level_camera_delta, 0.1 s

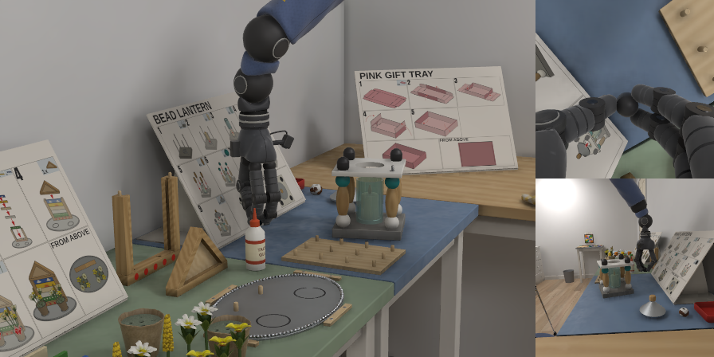R -32 476 1730, 0 100 -1, 41 0 -91, 14, tips 0 -19 176, 15 17 177, -15 18 178. Base. Camera 538, 0 23 97, 100 2 0

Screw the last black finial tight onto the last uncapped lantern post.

R522452502500472500487t500511496i500491497m500490497 B500500500
